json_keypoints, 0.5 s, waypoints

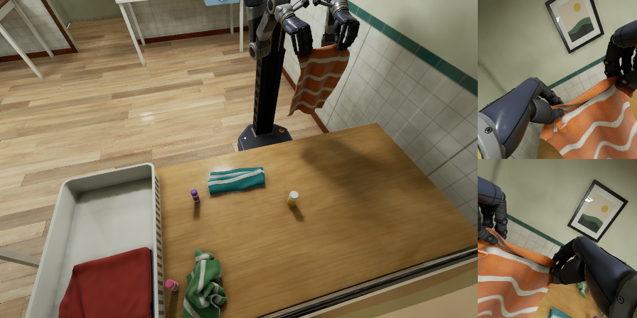R 462 -98 1308, 53 21 -83, 84 0 54, 3, tips 18 38 124, 22 57 126, 4 54 126, -12 49 122, -27 51 110. L 463 46 1309, 52 -21 -83, -85 0 -53, 1, tips 14 -38 125, 21 -54 127, 5 -54 127, -12 -48 122, -28 -49 109. Base. Camera 1208 -565 1733, -58 14 -80, 26 97 -1
{"right": {"points": [399.1, -122.8, 1407.2, 452.7, -98.2, 1302.1, 471.8, -98.2, 1314.3], "thumb": [17.7, 38.0, 124.3], "index": [22.3, 57.1, 125.8], "middle": [4.3, 54.2, 125.9], "ring": [-12.1, 49.0, 121.8], "little": [-27.1, 50.8, 109.5]}, "left": {"points": [401.0, 71.6, 1408.7, 454.3, 46.1, 1303.8, 472.0, 46.0, 1314.8], "thumb": [13.7, -38.0, 125.1], "index": [20.8, -53.5, 126.6], "middle": [5.4, -54.1, 126.8], "ring": [-12.4, -47.6, 121.8], "little": [-27.6, -49.3, 109.2]}, "base": [0.0, 0.0, 0.000]}

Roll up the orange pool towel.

{"right": {"points": [405.9, -123.4, 1405.1, 460.2, -98.7, 1300.5, 477.1, -98.7, 1311.2], "thumb": [18.6, 69.2, 109.2], "index": [20.0, 39.1, 118.0], "middle": [4.9, 45.1, 121.3], "ring": [-12.9, 48.1, 121.6]}, "left": {"points": [407.8, 71.7, 1406.7, 461.1, 46.3, 1301.7, 478.1, 46.2, 1312.2], "thumb": [19.6, -72.5, 108.0], "index": [18.6, -31.9, 117.1], "middle": [4.7, -43.0, 120.9], "ring": [-13.0, -46.9, 121.3], "little": [-27.5, -49.6, 109.2]}, "base": [-6.8, 0.1, 0.011]}
